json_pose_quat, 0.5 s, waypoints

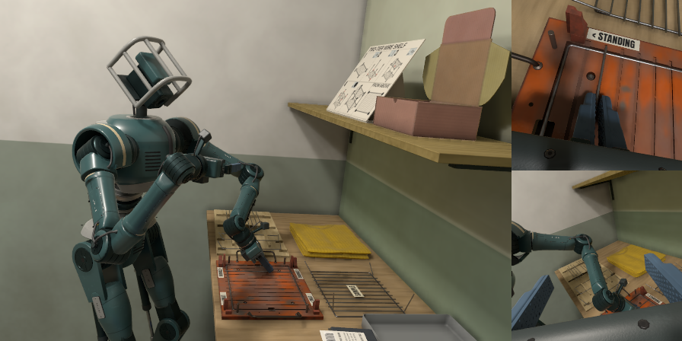R 417 -148 442, -1 100 -9, 100 1 0, 110. L 498 142 28, 57 35 -75, 52 -85 0, 6. Base. Camera 972 -1210 691, -37 90 -21, 91 40 9
{"right": {"position": [0.417, -0.148, 0.442], "rotation": [0.480, -0.520, -0.526, -0.471], "gripper": 0.110}, "left": {"position": [0.498, 0.142, 0.028], "rotation": [0.097, -0.900, -0.253, -0.341], "gripper": 0.006}, "base": [0.000, 0.000, 0.000]}

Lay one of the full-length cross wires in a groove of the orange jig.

{"left": {"position": [0.493, 0.155, 0.071], "rotation": [0.102, -0.896, -0.267, -0.340], "gripper": 0.011}}
